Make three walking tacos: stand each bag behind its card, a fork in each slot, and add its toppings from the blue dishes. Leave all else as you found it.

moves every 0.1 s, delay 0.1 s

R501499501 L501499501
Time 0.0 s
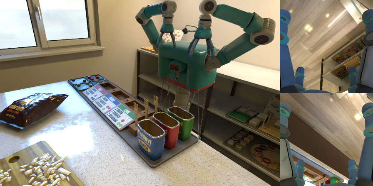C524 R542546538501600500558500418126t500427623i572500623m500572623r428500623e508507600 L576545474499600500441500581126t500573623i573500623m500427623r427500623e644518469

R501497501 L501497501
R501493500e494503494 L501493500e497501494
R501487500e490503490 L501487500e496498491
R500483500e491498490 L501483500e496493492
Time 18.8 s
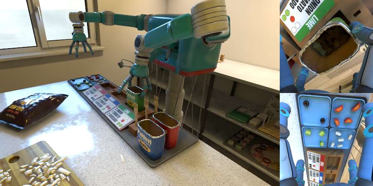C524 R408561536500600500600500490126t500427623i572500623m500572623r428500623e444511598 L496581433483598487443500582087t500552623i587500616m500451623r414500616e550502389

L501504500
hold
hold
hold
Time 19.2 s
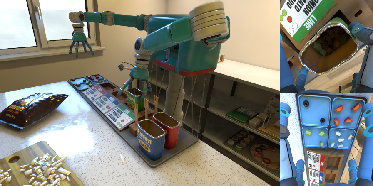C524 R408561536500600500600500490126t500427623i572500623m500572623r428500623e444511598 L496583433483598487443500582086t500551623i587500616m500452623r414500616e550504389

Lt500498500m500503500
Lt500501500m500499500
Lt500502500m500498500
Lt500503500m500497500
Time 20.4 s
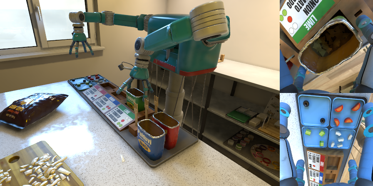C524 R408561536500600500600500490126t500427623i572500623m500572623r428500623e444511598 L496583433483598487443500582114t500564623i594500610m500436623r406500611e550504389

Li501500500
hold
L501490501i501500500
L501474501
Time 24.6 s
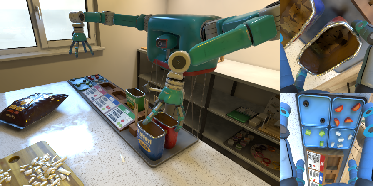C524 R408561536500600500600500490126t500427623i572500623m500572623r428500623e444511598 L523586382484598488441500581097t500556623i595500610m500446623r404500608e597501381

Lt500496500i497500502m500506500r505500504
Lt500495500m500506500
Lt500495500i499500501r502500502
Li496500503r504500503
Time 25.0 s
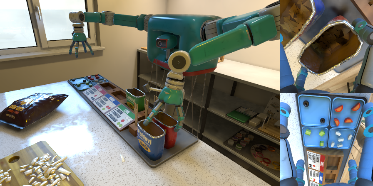C524 R408561536500600500600500490126t500427623i572500623m500572623r428500623e444511598 L523586382484598488441500581096t500557624i591500613m500448623r409500613e597501381

Lt500496500
Li498500501r502500502
Li499500501r502500501
L501498500
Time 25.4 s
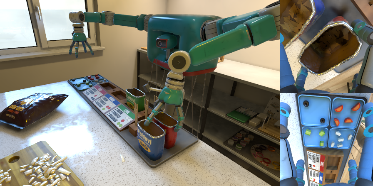C524 R408561536500600500600500490126t500427623i572500623m500572623r428500623e444511598 L523586382484598488441500581094t500556623i588500615m500448623r411500615e597501381

Li498500501r500500499
Lt500496500i501500499m500506500r501500500
hold
Lt500496500i499500500m500506500r501500501
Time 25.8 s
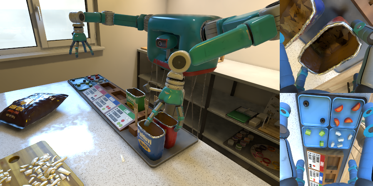C524 R408561536500600500600500490126t500427623i572500623m500572623r428500623e444511598 L523586382484598488441500581093t500555623i588500615m500449623r413500615e597501381

L501490500
L501474501
L501458501
L501448500
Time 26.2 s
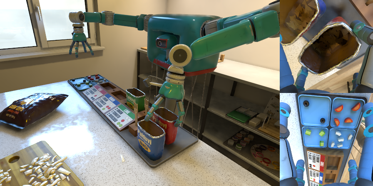C524 R408561536500600500600500490126t500427623i572500623m500572623r428500623e444511598 L523578382483598488441500581092t500554623i586500616m500449623r414500616e599499382

L501444501
L500444502
L494449510t500496500m500506500
L486458523e485487501
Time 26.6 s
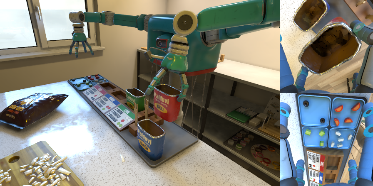C524 R408561536500600500600500490126t500427623i572500623m500572623r428500623e444511598 L523555383483598488441500581091t500554623i586500616m500450623r414500616e604494384

L478472535e473487499
L473486542
L471496546
L470498547
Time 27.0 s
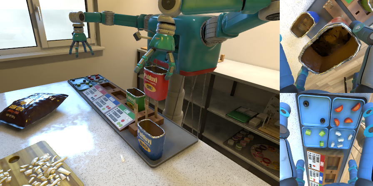C524 R408561536500600500600500490126t500427623i572500623m500572623r428500623e444511598 L513545399484598488441500581090t500553623i586500616m500450623r414500616e594489384

L471499547e452492505
L471498547e450491510
L471498547t500496500m500506499e450492513
L471498547499500501500e450493517
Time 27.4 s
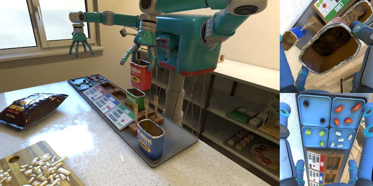C524 R408562536500600500600500490126t500427623i572500623m500572623r428500623e444511598 L499545419484598488441500581089t500553623i586500616m500451623r414500616e572485386

L471498547e451494521
L471497547e453496524
L471497547e454497528
L471498547e457497531
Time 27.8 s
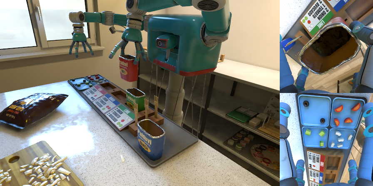C524 R408561536500600500600500490126t500427623i572500623m500572623r428500623e444511598 L487544440484598487441501581088t500553623i586500616m500452623r414500616e551483396

L471498547e459498535
L471498547e462500537
L471498547e465502539
L471498547e468503542
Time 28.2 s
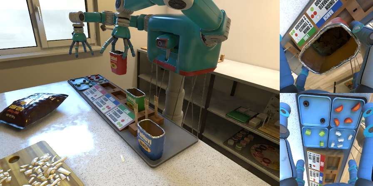C524 R408561536500600500600500490126t500427623i572500623m500572623r428500623e444511598 L474544461484598487441501581087t500553623i586500616m500452623r414500616e532482411

L471499547t500495500m500506500e471505544
L471502547500501501500e474508546
L473510544
L477523539
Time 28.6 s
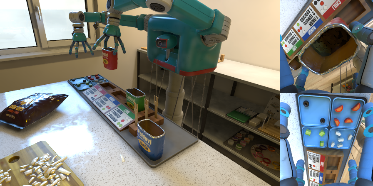C524 R408562536500600500600500490126t500427623i572500623m500572623r428500623e444511598 L461546482483598487442501581086t500552623i586500616m500452623r414500616e519484431

L483537529
L490547516
L496547507
L499541503
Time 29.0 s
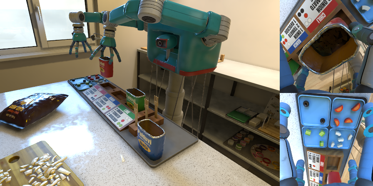C524 R408562536500600500600500490126t500427623i572500623m500572623r428500623e444511598 L454563492483598487442501581086t500552623i586500616m500453623r414500616e511495445

L501528501
L502512500
hold
L501498500
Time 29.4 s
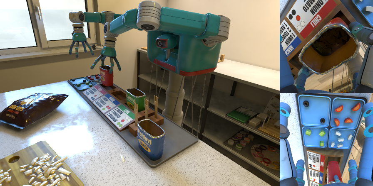C524 R408561536500600500600500490126t500427623i572500623m500572623r428500623e444511598 L454574493483598487442500581085t500552623i586500616m500453623r414500616e510502446

hold
L501501501
L503507502
L503513502
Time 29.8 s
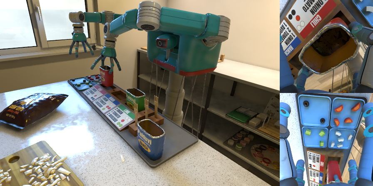C524 R408561536500600500600500490126t500427623i572500623m500572623r428500623e444511598 L454574493483598488442500581085t500551623i586500616m500453623r414500616e510502446

L502517501
L501517501
L501513500
L501507500
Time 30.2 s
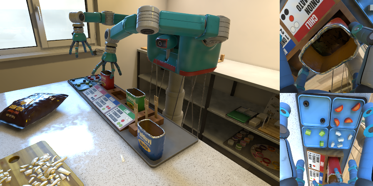C524 R408562536500600500600500490126t500427623i572500623m500572623r428500623e444511598 L455582493483598487442500581085t500551623i586500616m500453623r414500616e509506447

hold
hold
hold
Lt500498500m500503500
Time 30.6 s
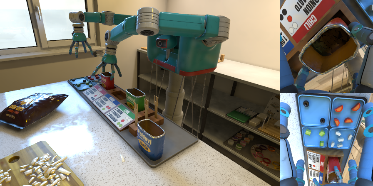C524 R408561536500600500600500490126t500427623i572500623m500572623r428500623e444511598 L455583493483598487442500581085t500551623i586500616m500453623r414500616e509508447

Lt500501500m500499500
Lt500502500m500498500
Lt500503500m500497500
Lt500504500m500496500
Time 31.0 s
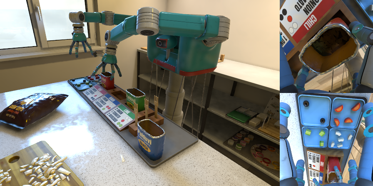C524 R408561536500600500600500490126t500427623i572500623m500572623r428500623e444511598 L455583493483598487442500581088t500553623i586500616m500452623r414500616e509508447

Lt500507500i503500498m500490500r497500498
Lt500511500i506500496m500486500r494500496
Lt500507500i507500495r492500494
Lt500504500i506500495m500493500r493500495
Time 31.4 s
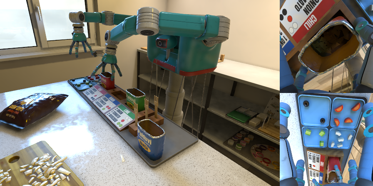C524 R408561536500600500600500490126t500427623i572500623m500572623r428500623e444511598 L455583493483598487442500581108t500562623i589500614m500441623r410500614e509508447

Li505500496
Lr497500498
hold
Li501500499
Lr499500499
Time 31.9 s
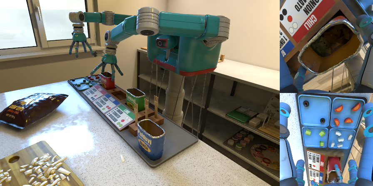C524 R408561536500600500600500490126t500427623i572500623m500572623r428500623e444511598 L455583493483598487442500581114t500564623i595500609m500436623r405500610e509508447

L501490501
L501473501
L503459495i501500500
L508454485
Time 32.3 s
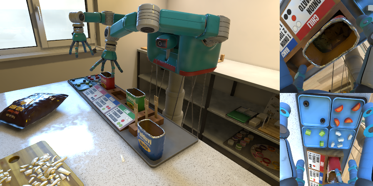C524 R408562536500600500600500490126t500427623i572500623m500572623r428500623e444511598 L455576493483598487442500581114t500564623i596500609m500436623r405500610e509505447

L514463471
L520479459
L523492451
L524498449
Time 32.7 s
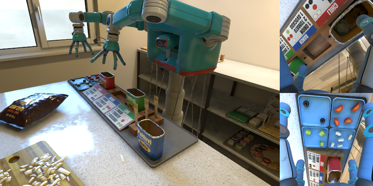C524 R408561536500600500600500490126t500427623i572500623m500572623r428500623e444511598 L461563479482598488442500581114t500564623i597500608m500436623r405500610e515494433

L525499449e527492455
L525499450e530493458
L525499450e532497460
L524499450e535498462
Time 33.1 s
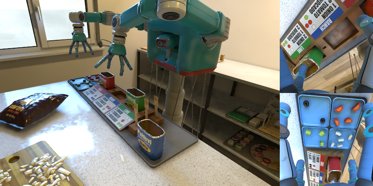C524 R408562536500600500600500490126t500427623i572500623m500572623r428500623e444511598 L471563456482598488442500581114t500564623i596500608m500436623r405500610e526491413

L524499450500500499500e537498465
L524499450e539500468
L524499450e541501471
L525499450e542502474
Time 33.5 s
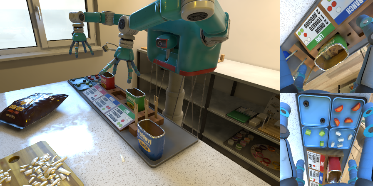C524 R408562536500600500600500490126t500427623i572500623m500572623r428500623e444511598 L481563433483598488442500581114t500564623i596500608m500436623r405500610e542490397

L524499450e543502477
L524498450e542501482
L524499451501500500500
L524499451
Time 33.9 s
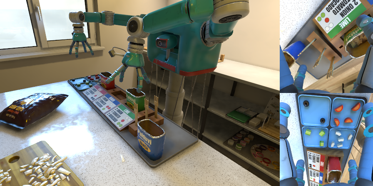C524 R408562536500600500600500490126t500427623i572500623m500572623r428500623e444511598 L491563411483598488442500581114t500564623i596500608m500436623r405500610e561491387

L524499450
L523498450
L523498449
L524499450
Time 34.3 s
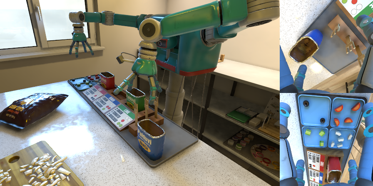C524 R408561536500600500600500490126t500427623i572500623m500572623r428500623e444511598 L501564388483598489442499581114t500564623i596500608m500436623r405500610e578493383

L522504455e522502499
L518510463
L511509476
L505505490
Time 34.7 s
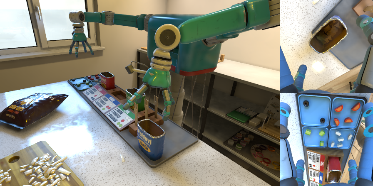C524 R408561536500600500600500490126t500427623i572500623m500572623r428500623e444511598 L509567370483598489442499581114t500564623i596500608m500436623r405500610e589495382

hold
L501498501
hold
L500505501
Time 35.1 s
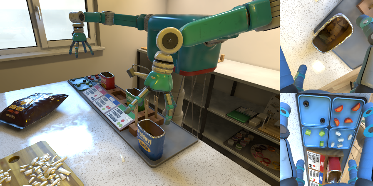C524 R408561536500600500600500490126t500427623i572500623m500572623r428500623e444511598 L510567368483598488442500581114t500564623i596500608m500436623r405500610e589496382

L499517501
L499527502
L500532502
L500529501
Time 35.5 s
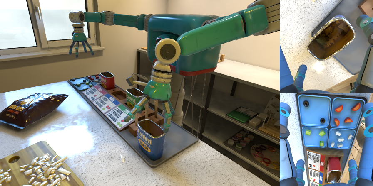C524 R408561536500600500600500490126t500427623i572500623m500572623r428500623e444511598 L509576369483598488442500581114t500564623i596500608m500436623r405500610e587498381

L501523501
L501514501
hold
hold
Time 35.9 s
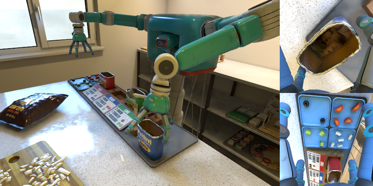C524 R408561536500600500600500490126t500427623i572500623m500572623r428500623e444511598 L509586369483598488442500581114t500564623i596500608m500436623r405500610e585502380

Lt500496500m500505500
Lt500488500m500512500
Lm500512500
Lt500491500m500512500
Lt500502500m500502500
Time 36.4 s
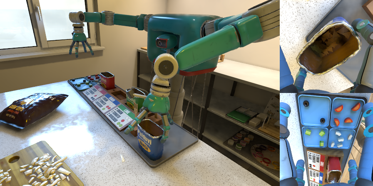C524 R408561536500600500600500490126t500427623i572500623m500572623r428500623e444511598 L509586369483598488442500581098t500556623i596500608m500444623r405500610e585502380

Lt500503501i498500502m500506501r501500500
Lt500502501i496500503m500505501r502500502
Lt500496500i496500504m500507500r502500502
Li496500503r501500501
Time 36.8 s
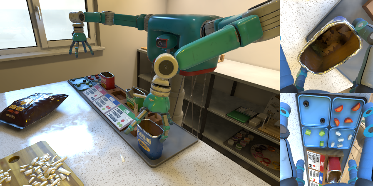C524 R408561536500600500600500490126t500427623i572500623m500572623r428500623e444511598 L509585369483598488442500581098t500559624i595500610m500447623r407500612e585502380

Lt500494500i495500504m500506500r501500501
Li496500503
L501496500i496500503
L501483500
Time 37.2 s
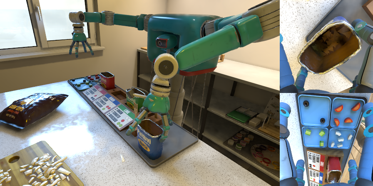C524 R408561536500600500600500490126t500427623i572500623m500572623r428500623e444511598 L509585369483598488442500581095t500556623i589500614m500448623r409500613e585502380

L500467501
L501454501e508483504
L501447500499500499500e509481505
L500445501e508481506
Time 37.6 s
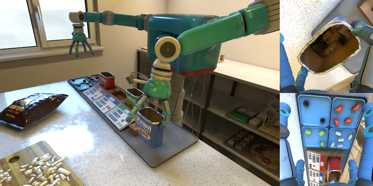C524 R408561536500600500600500490126t500427623i572500623m500572623r428500623e444511598 L509570369483598488442500581094t500556623i588500615m500448623r409500613e588498381

L499447504
L495453515
L490462529
L486477541
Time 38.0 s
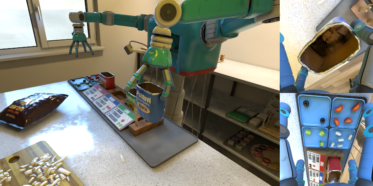C524 R408561536500600500600500490126t500427623i572500623m500572623r428500623e444511598 L507549374483598488442500581093t500555623i588500615m500449623r409500613e590491383

L483490548t500496500m500506500
L482497551
L482498551e472491505
L483498550e470490507
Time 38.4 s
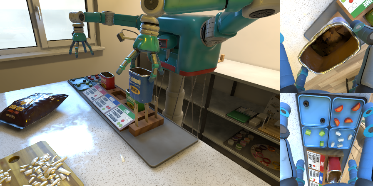C524 R408561536500600500600500490126t500427623i572500623m500572623r428500623e444511598 L500545394484598488442501581091t500554623i588500615m500449623r409500613e581487385

L483498550e467491509
L482498551e465492511
L482498551t500496500m500506500
L482498550
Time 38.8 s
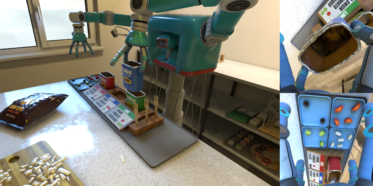C524 R408561536500600500600500490126t500427623i572500623m500572623r428500623e444511598 L492545417484598488442501581091t500554623i588500615m500450623r409500613e567483389

L483498550
L483497551
L482498550e462492528
L482501550
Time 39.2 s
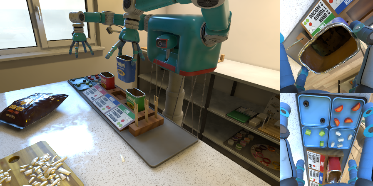C524 R408561536500600500600500490126t500427623i572500623m500572623r428500623e444511598 L484545439484598488442501581089t500553623i588500615m500450623r409500613e550481397

L483506549
L485519543
L488531535
L493542522t500495500m500506500
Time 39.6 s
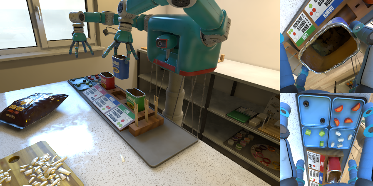C524 R408561536500600500600500490126t500427623i572500623m500572623r428500623e444511598 L477551459484598488442501581089t500553623i588500615m500451623r409500613e534480411

L497547512
L500543504
L501535501e491516503
L501519501e495507503
